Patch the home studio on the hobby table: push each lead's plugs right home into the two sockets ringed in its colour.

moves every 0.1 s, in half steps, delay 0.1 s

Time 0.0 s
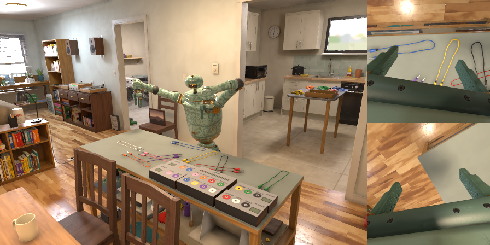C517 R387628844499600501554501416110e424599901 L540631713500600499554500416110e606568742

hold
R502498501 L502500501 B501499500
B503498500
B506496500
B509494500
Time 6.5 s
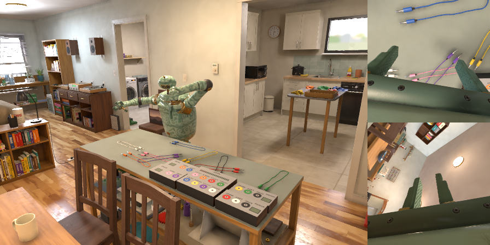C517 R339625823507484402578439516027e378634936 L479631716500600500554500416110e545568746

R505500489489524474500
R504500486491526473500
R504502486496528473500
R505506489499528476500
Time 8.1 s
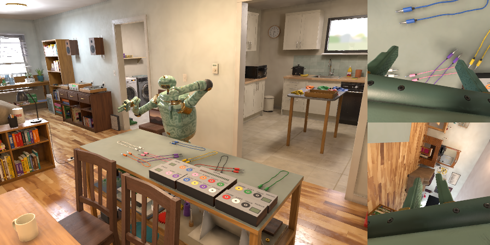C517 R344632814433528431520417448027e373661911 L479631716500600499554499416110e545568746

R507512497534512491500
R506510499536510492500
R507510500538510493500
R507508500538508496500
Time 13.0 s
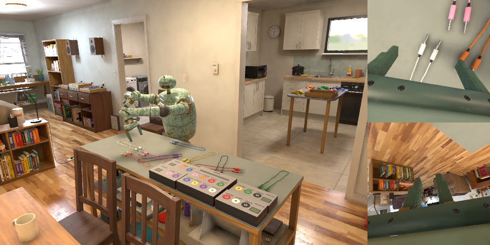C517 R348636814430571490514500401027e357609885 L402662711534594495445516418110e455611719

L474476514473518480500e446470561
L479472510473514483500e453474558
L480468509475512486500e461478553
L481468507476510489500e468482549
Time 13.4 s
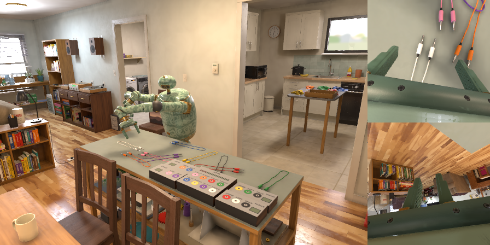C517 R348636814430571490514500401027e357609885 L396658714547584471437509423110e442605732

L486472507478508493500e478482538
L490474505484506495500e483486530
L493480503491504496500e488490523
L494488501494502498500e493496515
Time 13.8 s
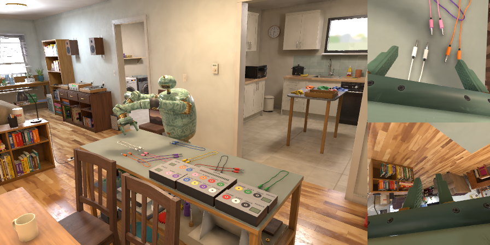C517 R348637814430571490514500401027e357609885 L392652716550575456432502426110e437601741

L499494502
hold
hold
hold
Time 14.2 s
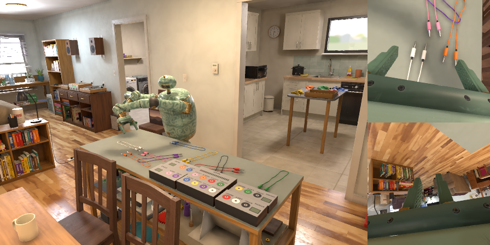C517 R348636814430571490514500401027e357609885 L392651716550573454432500427110e436600743

L502532501498500499472
L503564499498500499460
L501576498500500500460
L500574500499500502460
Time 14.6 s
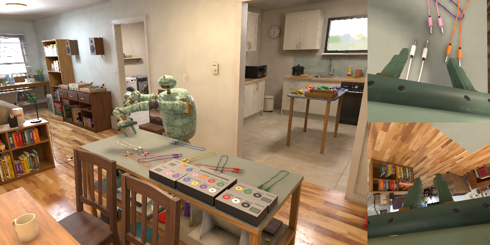C517 R348637814430571490514500401027e357609885 L392660716550573453432500427065e435605742

L502574501499500502462
L502568501
L502542501
hold
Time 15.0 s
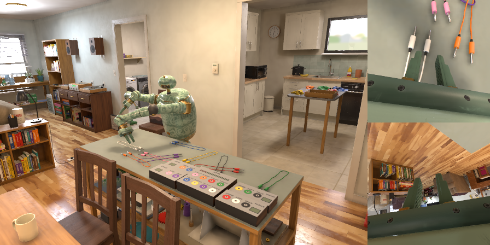C517 R348637814430571490514500401027e357609885 L392675716550573453432500426027e434615741

L502498501
hold
hold
hold
hold
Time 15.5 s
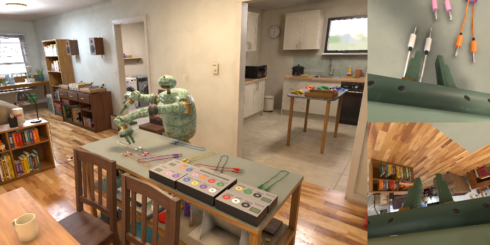C517 R348636814430571490514500401027e357609885 L392676716550573453432500427027e434616741

L500496500
hold
hold
hold
L512506493
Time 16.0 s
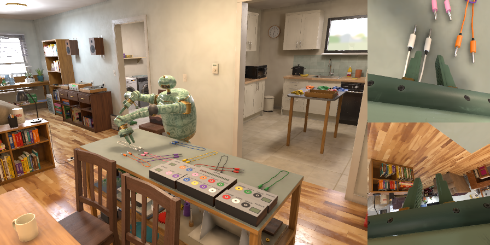C517 R348636814430571490514500401027e357609885 L392675716550573453432500427027e434616741

L523514484
L531522477
L532526476
L527530480
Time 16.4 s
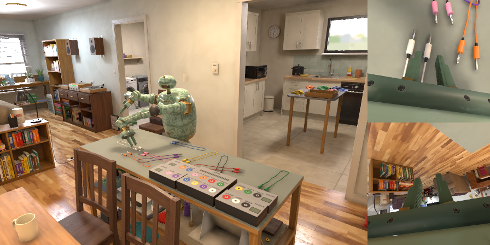C517 R348636814430571490514500401027e357609885 L397679712550573453432499427027e437616737

L520534484
L513528492
L507518497
hold
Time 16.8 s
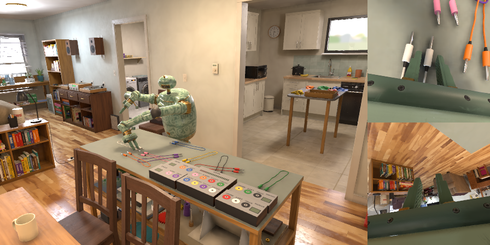C517 R348637814430571490514500401027e357609885 L400686709550573453432499426027e440619732

L502502501
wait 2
L501500498500502500500
L501500498500502500473
L501500498500502500500
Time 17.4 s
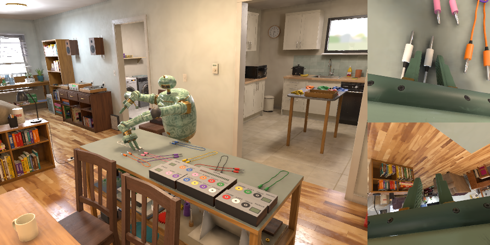C517 R348637814430571490514500401027e357609885 L400686709550573453432500427027e440619732

hold
hold
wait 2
L500496500501500503500
L499480502502502508500
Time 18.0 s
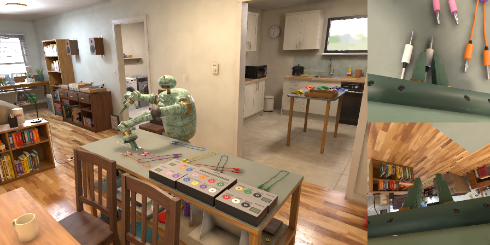C517 R348636814430571490514500401027e357609885 L400686709550573453431500427012e440619732

L495458504502504516500
L487436506503506525500
L479422510504510534500
L473416516505510537500
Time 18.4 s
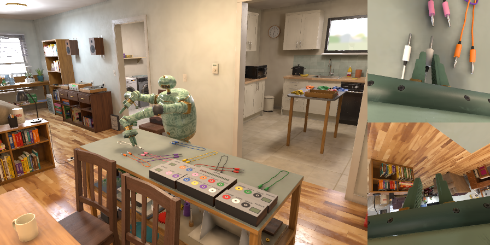C517 R348636814430571490514500401027e357609885 L398675710536580452429490430012e445612727

L469416518505510537500
L468418520506510535500
L465418520505510537500
L465418520505510537500
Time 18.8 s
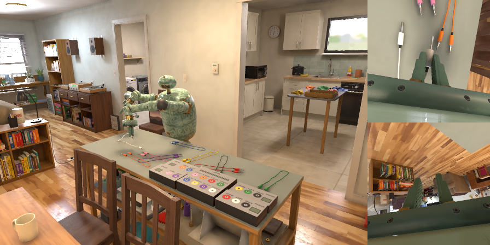C517 R348637814430571490514500401027e357609885 L391657714509588453429473435012e455600722

R502498501500500500540 L464418522505510537500
R504500498501492498540e501496506 L464420522505510537500
R508502491504484498540e500498507 L464420522505510537500
R520504480505474496531e498512499 L464418522505510537500
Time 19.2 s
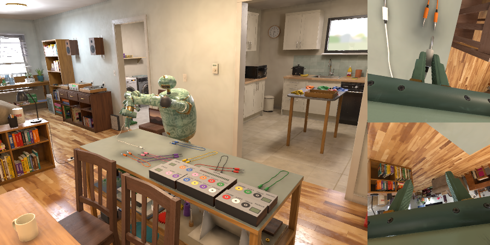C517 R348637814431571488518501402072e357609885 L383640718480588457434456439012e461595719

R532506468506468494500e496528483 L466416523505510537500
R539508458506464494500e497532472 L467416522504510538500
R546510451505464496500e497530467 L467414522504510538500
R551510447505464496500 L470414521505510537500
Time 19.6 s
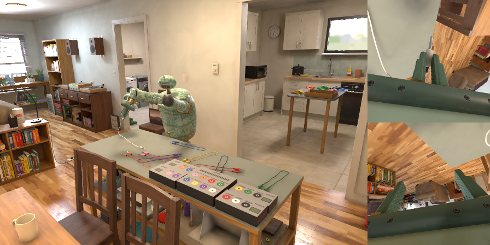C517 R355639806438575476541504409094e357613883 L376621723454580462444441442011e466592718

R553510444502462497500 L474412519505510537500
R554510442499462497500 L475412517504512538500
R557512442499462497500e504544453 L476408515504512538500
R558512440499462497500e509548449 L481404514504510538500
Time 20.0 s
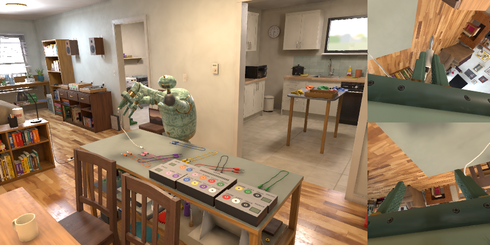C517 R367641793449577461565505424094e357619874 L370602727431565470458429443012e469591717

R559510438497464498500e511548450 L485404512504510538500
R559508438494464498500e514550452 L490402508504510538500
R558510440493464500500e518556454 L494402506505510537500
R557510442490464501500 L495402504504510534500
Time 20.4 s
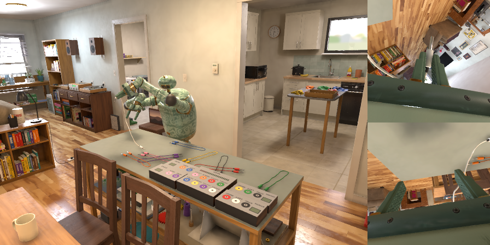C517 R380644779463577448584502445094e359630863 L367581729413544477475421443012e472591716

R555510445489464502500 L498408503504508531500
R549506451486464503500 L498420503503506525500
R540504459486468503500 L498432503503506521500
R526502474489476502500 L500444504501504517500
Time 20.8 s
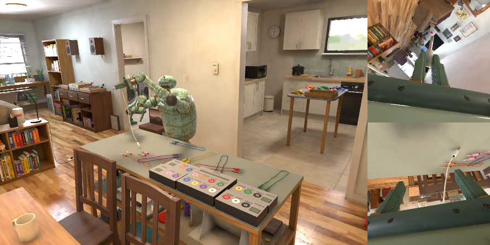C517 R391646767478572434595500469094e364642855 L366562729405526483488419442012e473590716

R513498487492484502500 L501456503501504513500
R505498496494492501500 L501470503502502508500
L502482501
L502490501501500503500
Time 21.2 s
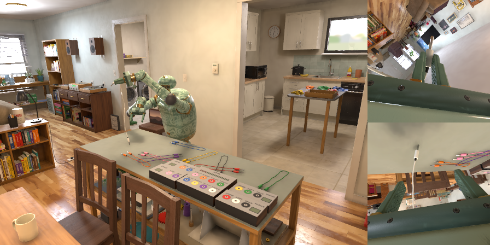C517 R393646765485568428598500479094e366647854 L366554730403518486493419441012e472589717

hold
hold
hold
hold
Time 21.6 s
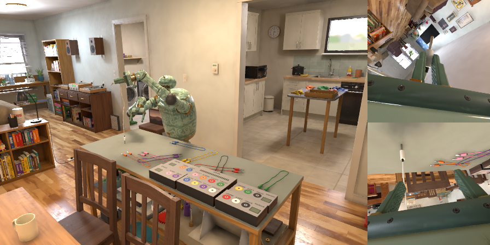C517 R393646765485568428598500479094e366648854 L366554730403517486494419441012e472589717

R503498502 L502500501
hold
hold
hold
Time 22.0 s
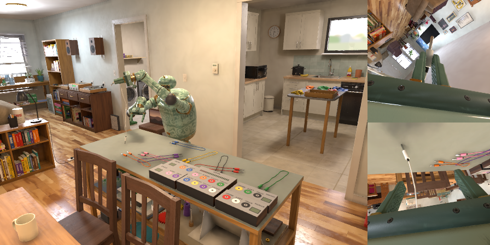C517 R393646765485568428598500479094e366647854 L366554730403517486494419441012e472589717

hold
hold
hold
hold
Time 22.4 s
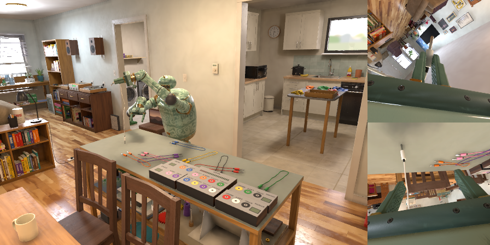C517 R393646765485568428598500479094e366647854 L366554730403517486494419441012e472589717

hold
hold
hold
hold
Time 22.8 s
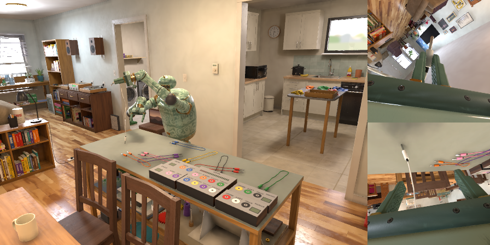C517 R393646765485568428598500479094e366647854 L366554730403517486494419441012e472589717

hold
hold
hold
hold
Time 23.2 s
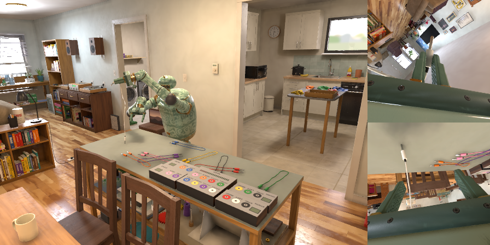C517 R393646765485568428598500479094e366647854 L366554730403517486494419441012e472589717

R488516497500500504460
R472534492498500506460
R459550483499500509460 L501500503
R452558478499500509500
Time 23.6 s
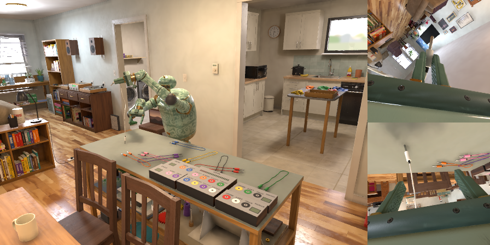C517 R389651763483567428598503479094e367651856 L366554730403517486494419441012e472589717

R450562475497502508500
R449562472497502508460
R451562466499500509500
R454558461498500506500
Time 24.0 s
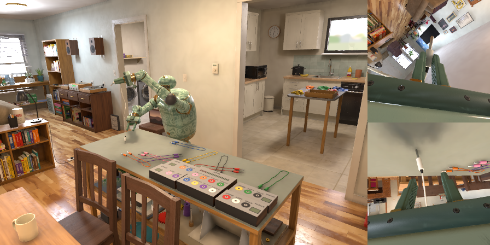C517 R378665757479566428597509479043e370660859 L366554730403517486494419441012e472589717

R462548459498500503500
R471538460
R483524468
R492512476
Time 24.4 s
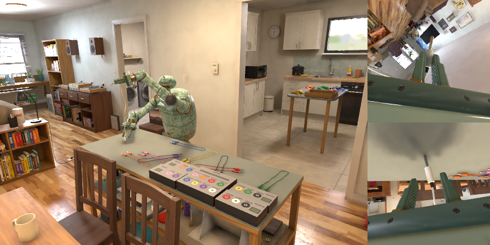C517 R371675749478565428597511480043e373663857 L366554730403517486494419441012e472589717

hold
L502498501
R500498500
R500498500
hold
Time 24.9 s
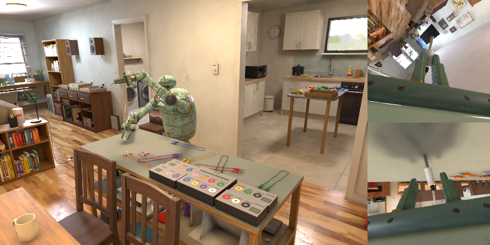C517 R370676746477565427597511479043e374663855 L366554730403517486494419441012e472589717

hold
hold
R500496500
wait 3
R505480515500500500540
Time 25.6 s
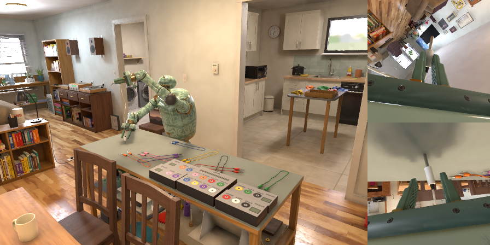C517 R370676746477565427597511479043e374663855 L366554730403517486494419441012e472589717

R508460532501500498540
R512440551500500496531
R517428566500500496500
R517424577502500494500
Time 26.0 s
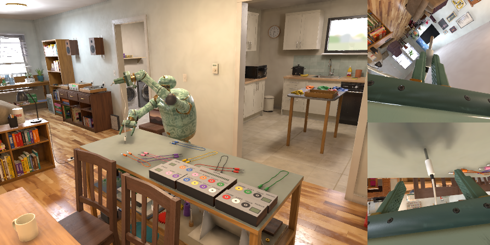C517 R371668752478565427597509479094e371661858 L366554730403517486494419441012e472589717

R514428581502500494500
R514434585503500492500
R512440584503498492500
R508454565501498491500
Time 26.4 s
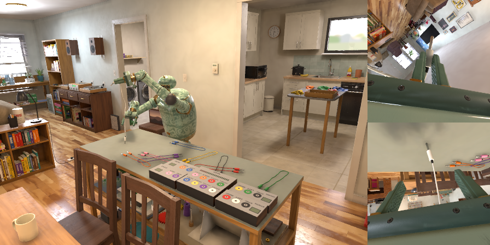C517 R374653770481566428598505479094e364653868 L366554730403517486494419441012e472589717

R506472542503500492500
R506488520
R503496507501500498500
hold
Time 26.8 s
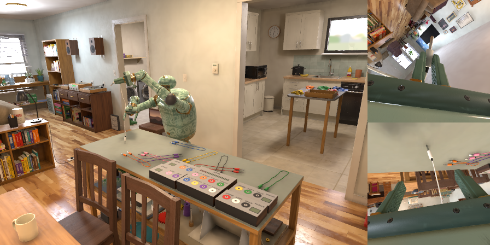C517 R376646779484568428598500479094e361648876 L366554730403517486494419441012e472589717

hold
hold
R499514487500500504460
R496534473498500511460
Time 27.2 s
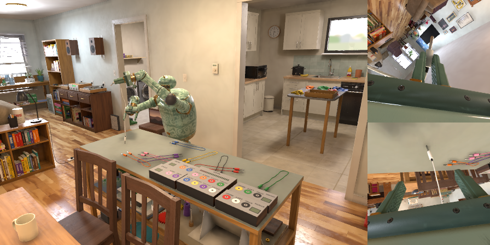C517 R376646779484568428598500479094e361648876 L366554730403517486494419441012e472589717

R494550458499500513460
R493558448499500513478
R492564442498500511500
R493564441498500511500
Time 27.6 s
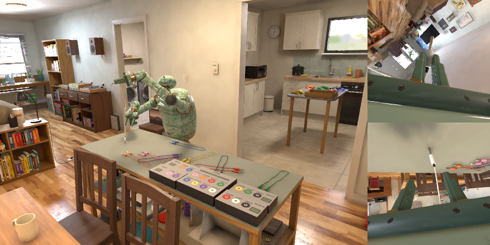C517 R374658769479566428597509479043e365655871 L366554730403517486494419441012e472589717

R492560438498502511500
R491556437497502508500
R491546440
R493536445499500502500
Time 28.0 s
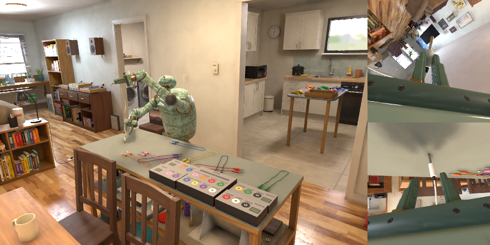C517 R372671756474564427597515479043e371663863 L366554730403517486494419441012e472589717

R494522461
R496510476
R498502489
hold
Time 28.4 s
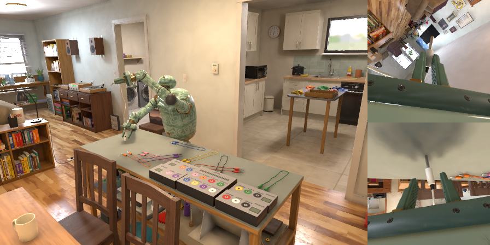C517 R371676748474564427597516479043e374664857 L366554730403517486494419441012e472589717

hold
hold
R502498497491500503500
R500500493480498509500
R500500493476498511500
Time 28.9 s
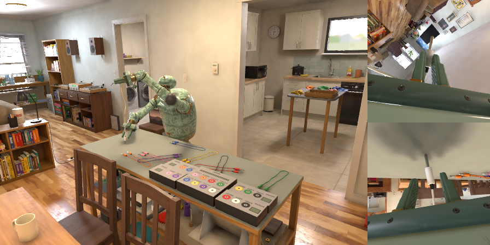C517 R371676748473561426596516479043e375665857 L366554730403517486494419441012e472589717

R502498494476498511500
R503498492475498510500
R503498492477498509500
R502498497487500506500
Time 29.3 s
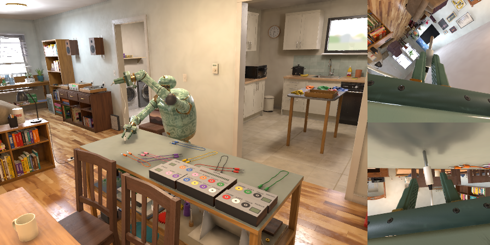C517 R371676746471545416595519477043e377671861 L366554730403517486494419441012e472589717

R500498500494500501500
hold
hold
hold
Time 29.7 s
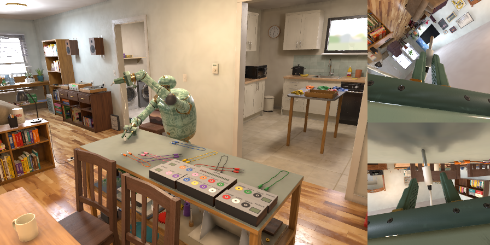C517 R371676745470539413595520477043e379673863 L366554730403517486494419441012e472589717

hold
R500500500
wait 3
R502500501489500502500
R501502503480500506460
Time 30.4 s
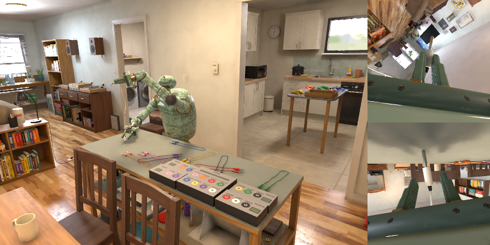C517 R371676745470539413595520477043e379673863 L366554730403517486494419441012e472589717

R501502503484500506460
R502502501493498503469
R500506500
hold
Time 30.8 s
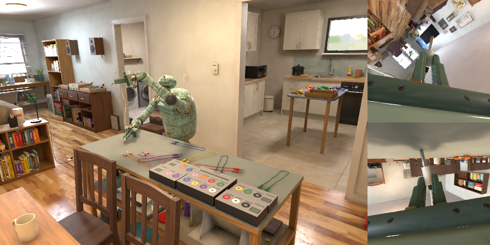C517 R371676745470531410595520476013e380676865 L366554730403517486494419441012e472589717

hold
hold
hold
R500500500
R500476500
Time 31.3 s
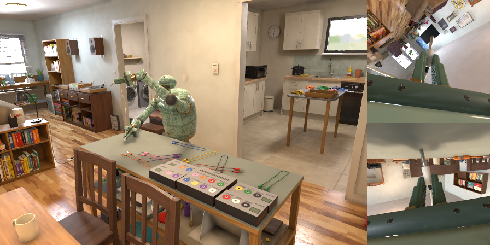C517 R371676745471531410595520476013e380676865 L366554730403517486494419441012e472589717

R500448500
R502430501
R502430501
R502428501e478466483
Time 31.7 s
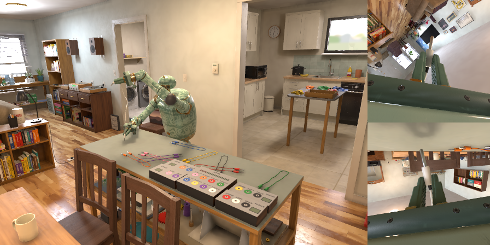C517 R371667745470529409595520475013e378673864 L366554730403517486494419441012e472589717

R502436501e479466484
R502460501
hold
hold
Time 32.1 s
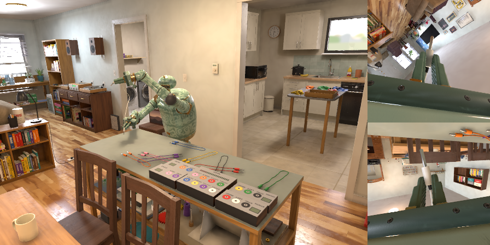C517 R371654745470529409595520475013e375667861 L366554730403517486494419441012e472589717

hold
L503504499506496499500
L507512497512492496500
L513534492520490491500
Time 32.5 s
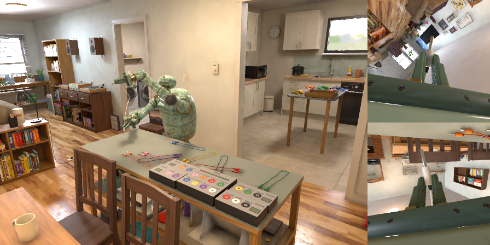C517 R371654745470529409595520475013e375667861 L366554730403518485494420440012e472589717

L519554489526486489500e521504490
L524570485529484488500e529508485
L527580484529484488500
L529588481528484487500
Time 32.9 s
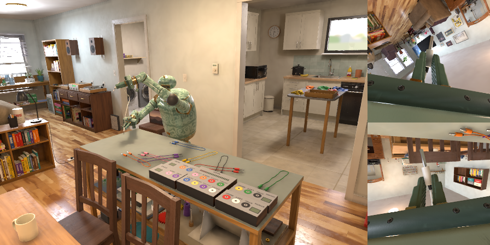C517 R371654745470529409595520475013e375667861 L369565727406528480496433426012e476590714

L529592481528484487500
L531596482529486488500
L532596480528486490500
L532594480528484490500
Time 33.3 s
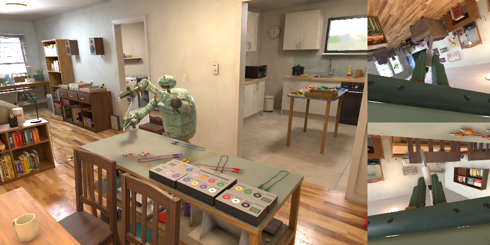C517 R371654745470529409595520475013e375667861 L376585723412541477500450413012e483596710

L531596482528484487500
L531594485528486487500
L532590483529484488500e531526489
L530586483529484488500e527524491
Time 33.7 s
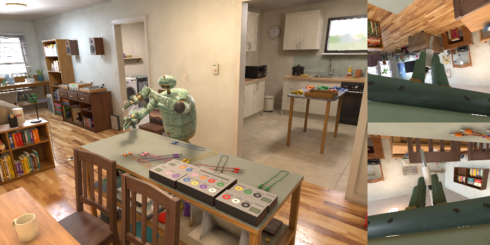C517 R371654745470529409595520475013e375667861 L382606719418553477507469405012e489604706

L526580486528484490500e523520494
L524570489528484490500
L523556491526486489500
L515536495521490490500
